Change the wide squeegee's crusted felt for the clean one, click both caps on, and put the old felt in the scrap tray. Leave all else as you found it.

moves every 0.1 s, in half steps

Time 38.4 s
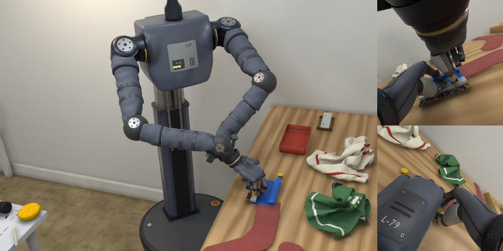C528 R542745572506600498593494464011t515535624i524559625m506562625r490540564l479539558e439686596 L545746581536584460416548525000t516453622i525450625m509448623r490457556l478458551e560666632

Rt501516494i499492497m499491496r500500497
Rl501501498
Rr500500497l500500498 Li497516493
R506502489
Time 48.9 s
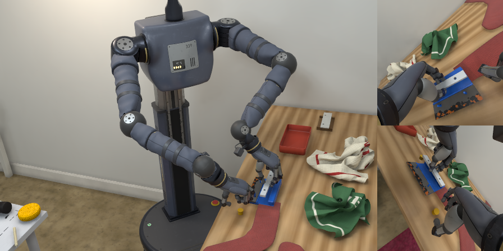C528 R525744553506600501599494515034t515514612i515582617m507543574r490540566l479539559e438679591 L558740577500600500407500536015t514470624i524440626m507439625r489458556l478458551e579650637

Rt500500499i500500498 L601514464
Rt500503497i501495494m500500499r500500499l500500499 L596522463t503488497i498508497
Rt500501498i500499496m499500500r500500501l500500501 L577534471
Rt500501499i499500500r500500501l500501500 L554538478
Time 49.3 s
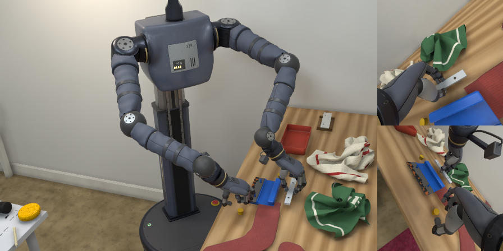C528 R526744553506600501599494515029t516517608i516578610m506543574r490540566l479539560e438679591 L576746570500600501407499536015t515470624i524440626m507439625r489458556l478458551e582653640

Rt500503499i500498500m500500499r500500499l500501499 L528536489
Rt500499499i500499497m501500500r500500499l501500500 L510528497t501491498i499506498m499503499
Rr500500501l500499500 Lt500497499i500502499m500501499
R499498502i500501498m500500501r500500501 L500502500498500499500t500501500i500499500m500499500
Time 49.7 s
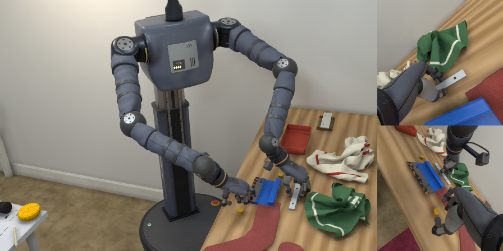C528 R525744553506600501599494515029t516516607i516577608m507543574r490540566l479539559e438679591 L579750569500600500407500536017t515471624i524439626m507439625r489458556l478458551e580657640

R501494506500508497500 L500500500t500502500i500498500m500498500
R502492511499516494500 L500498500t500503500i500496500m500496500
R503490525499526492500 Lt501504500i500495500m500495500
R508492539499532492500 L497494500t501505500i500491500m500494500r500500503l501502503
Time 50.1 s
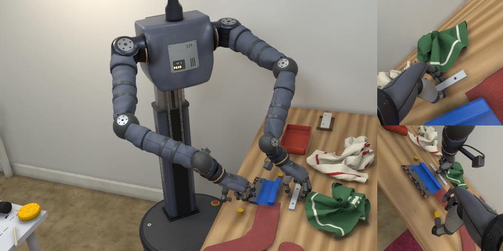C528 R526742557510600500600490501030t516516607i516578608m506543574r490540566l478539559e431680591 L579750569500600500407500536025t515475625i524435626m507434625r489458556l478458551e580657640

R513496553498534489500 L495480504499502504500t500502500i500494500m500495500r500501504l500501503
R519498557498536489500 L489466512497504508500r500500505l501502505
R525502559500536487500 L467464533495508516500r500500504l500501503
R535504559500534487500 L443470555492510524500r500500503
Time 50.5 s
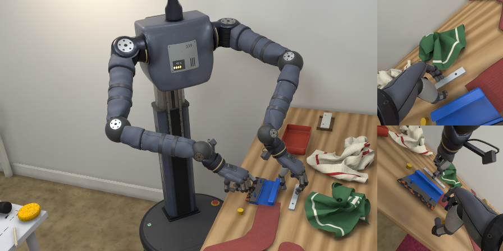C528 R530742567517599496596483479030t516516607i516578608m506543574r490540566l478539559e423684594 L575745572494600498408495539031t515476625i524430626m507430625r490458562l478460556e586652643

R548510562500528490500 L428478568491510526500r500500502l500500502
R558516562499520494500 L423484572492510527500r500500502
R555516547 L421490571492512527500
R541514529 L422494569492512527500l501500502
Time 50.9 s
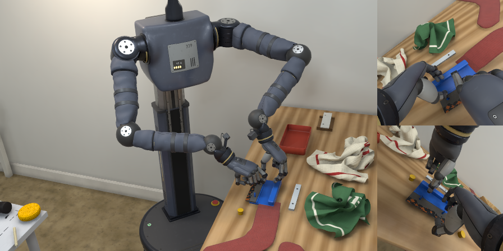C528 R542745580521598493591478465030t516516607i516578608m506543574r490540566l478539559e430695603 L556740588473596492415480548031t515476625i524430626m507430625r490458564l478460558e596649653

R523506513 L426498567492510527500r500501501
L433500562493510525500
R498500499 L450502545494508521500r500501501l500501501
L469504527495506516500
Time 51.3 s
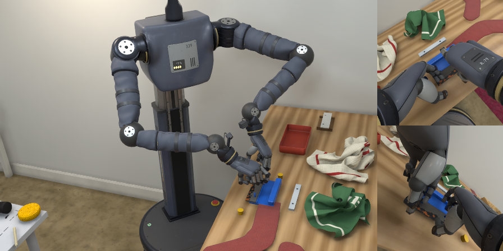C528 R544746581521598493591478465030t516516607i516578608m506543574r490540566l478539559e433696604 L544740599458590490421470554031t515476625i524430626m507430625r490459565l479461559e601652661

L487504510
hold
hold
L500500500
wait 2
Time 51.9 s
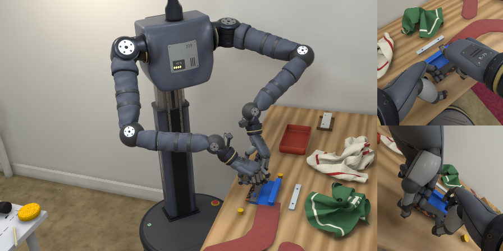C528 R544746581521598493591478465030t516516607i516578608m506543574r490540566l478539559e433696604 L542741600455588489423467555031t515476625i524430626m507430625r490460566l478461560e601653663

L500498500
L499498502
R500500500
hold
hold
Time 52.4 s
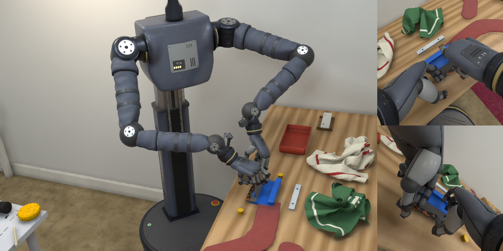C528 R544746581520598493591478465030t516516607i516578608m506543574r490540566l478539559e433696604 L542740600455589489423467555031t515476625i524430626m507430625r490460566l478461560e601653663

L505504506499502502500
R502502501 L510510513499504502500
R504512508498502499500 L507514510
R506522512 L502516504
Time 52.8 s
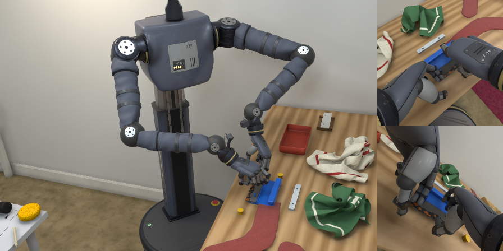C528 R545748582521597492591478465030t516516607i516578608m506543574r490540566l478539559e433697605 L543743602454588490425467557031t515476625i524430626m507430625r490460566l478461560e602654665

R506526512498502499500 L499518502
R505524506t500503500i500497500 L500520500
R500520503t501505500i501496500 L500516500
R500514500i501495500 L500508500
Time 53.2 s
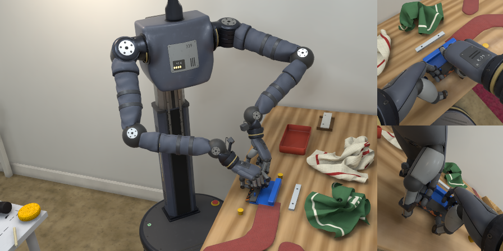C528 R545752583521597491591477464025t516519607i516575608m506543574r490540566l478539559e435699608 L543746602454588489424467557031t515476625i524430626m507431624r490460566l478461560e602656665

R500510500t501504500i501495500 L499504502
Rt500501500i500495500 L499504502
Rt499498500i500495500 L499504502500500500500m499498502
R502502501i500497500
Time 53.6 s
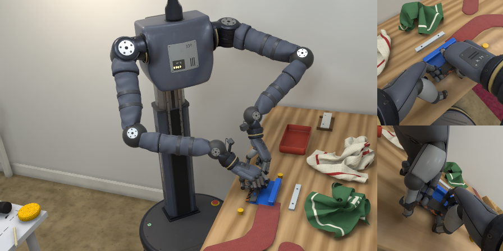C528 R545753583521597491591477464021t516520607i517570608m506543574r490540566l478539559e435700608 L543746602454588489424468557030t515476625i524430626m506432624r490460566l478461560e602657665

Rt500501500i500498499m500500499r500500499
Rt501504499i501497498m500500497r500500497l501501498 Lm500496502
Rl501501497 L500502503
Rt501505499i501494499m500500497r500500497 L501492506m500495501
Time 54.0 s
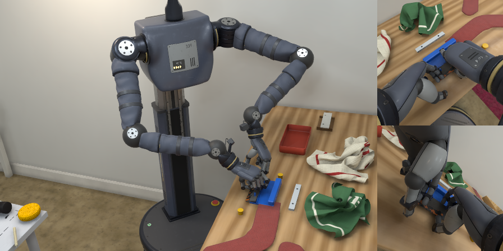C528 R545753583521597491591477464021t517521606i517570607m506544572r490540564l479540557e435700608 L543746602454588489424468557031t515476625i524430626m506431626r490460566l478461560e602656665

R500500500502500501500t500504499m500500497r500500497l501500498 L504480511
R500498500504500508500m500500497r500500497l501500498 L512468524m500498500
R501496498507500518500m500500497r500500497l500500498 L520462536t500504500i500497500m500498500e525472537
R503492500509500522500 L524464531502494501500t500508500i500492500m500494499e523468533
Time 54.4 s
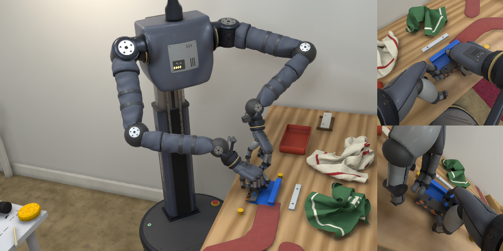C528 R545753583513599495592486464020t517521607i517570608m506544568r490540560l479540554e437698606 L546739608454588489424468556036t515478625i524428626m506427626r490460566l478461560e605653670

R503488500507500520500m500500497r500501497l500500498 L524470521504488501500m500495499
R501486498505500514500 L526474515506480499500
R498482499i501494497m500500497r500501498l500501498 L529474515507474500500
R498478499 L533476520509470502500
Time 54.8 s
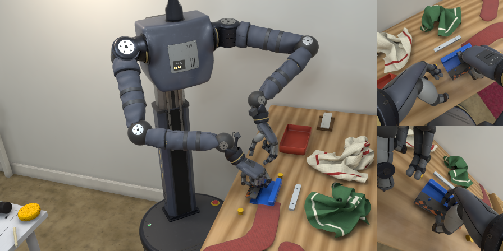C528 R545749583505600498593495463020t517521607i517570608m506544565r490541558l479540552e441695604 L553733611456589486416465542047t515484625i524422626m506422625r490460566l478461560e608648675

R498474499m500501498r500501498l500501499 L537478524509466502500
R494466491 L541480526509466502500
R487458477 L543480526510466503500
R476454459r499502499l500501499 L545482527510466503500
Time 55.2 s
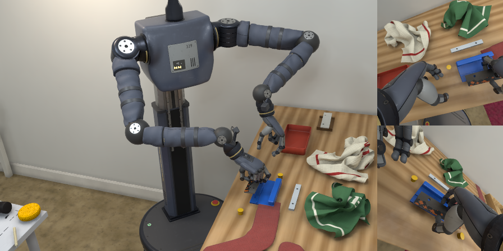C528 R543742580505600498593494463021t517521607i517570608m506545563r490542556l478541551e439692601 L562729616458589481409461517047t515484625i524422626m506422625r490460566l478461560e611646681

R466454446e470468467 L548484529510466503500
R460456437e465464466 L550486533509466504500
R458462433 L552486534509466504500
R459468431501500498500 L555486537508466503500
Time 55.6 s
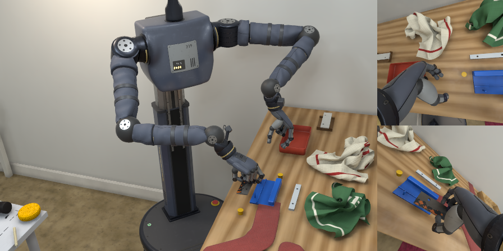C528 R535733566505600498593494463021t517521607i517570608m506545563r490543556l478542551e432685595 L573726623461589476410458491047t515484625i524422626m506422625r490460566l478461560e613643690

R458472430 L558488536509466502500
R456472429 L556490538509466502500
R456474429 L558492539508466503500e504488548
R456474429498500499500 L558494542508466503500e502486547
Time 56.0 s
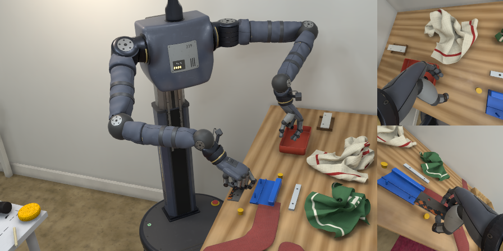C528 R527728553506600498593494463021t517521607i517570608m506545563r490543556l478542551e427680591 L584724630465590473415458469047t515484625i524422626m506422625r490460566l478461560e614641701

R455478430 L559494545509466502500
R456478429 L559494545509466502500
R456480429 L559496545509464502500
R456480429 L559498545509464502500
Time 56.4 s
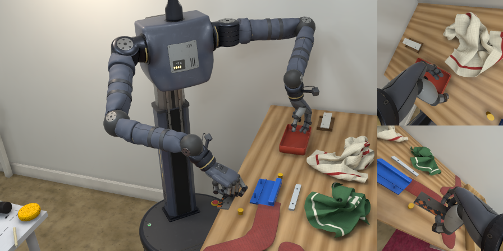C528 R516723536506600498593493463021t517521607i517570608m506545563r490543556l478542551e424675588 L598723641472591470429459443047t515484625i524422626m506422625r490460566l478461560e614639711

R456482429 L559498545510466500500
R456482429 L559500548510466500500
R459482431 L558502549510466500500
R467486445498500499500 L556502548510466500500
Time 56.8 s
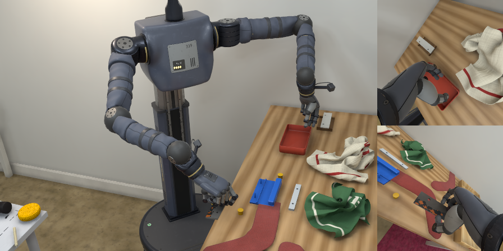C528 R507719521507600498593493464021t517521607i517570608m506545563r490543556l478542551e426671586 L611723651479593470446463424047t515484625i524422626m506422625r490460566l478461560e613639719

R476490462 L555502547511464498500
R487496480 L554504548511464498500
L552506550511466498500
R500500500 L550508550511466498500
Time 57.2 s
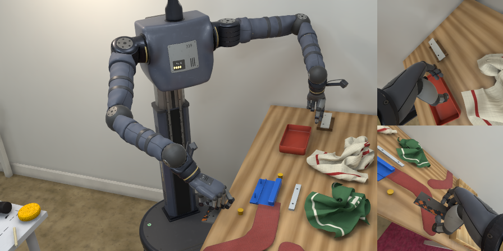C528 R505718517507600497593492464021t517521607i517570608m506545563r490543556l478542551e427669585 L623724662487596473467470410047t515484625i524422626m506422625r490460566l478461560e612639724

L548508549511466498500
L546508548513466500500
L544510548514464498500
Rt499504498i501494498 L539512548514464498500
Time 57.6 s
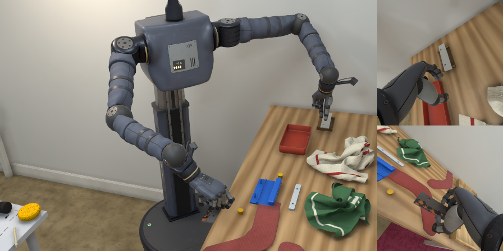C528 R505718517507600497593492464021t517521607i517570608m506545563r490543556l478542551e427669585 L632726672494598480492479402047t515484625i524422626m506422625r490460566l478461560e612639725

L538512546513466500500
L536514548513466500500
L531514549513466500500
L526516548512466501500
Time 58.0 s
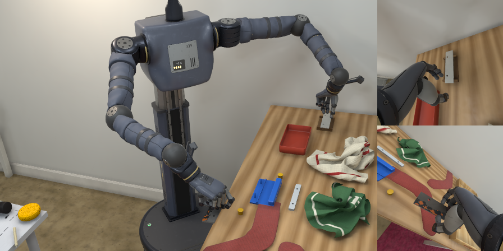C528 R505718517507600497593492464021t516522607i517570608m506545563r490543556l478542551e427669585 L640729683498599488517489402047t515484625i524422626m506422625r490460566l478461560e612640724

L525518547512466501500
L520518546511466498500
L516520545511466498500
L510520546510468500500
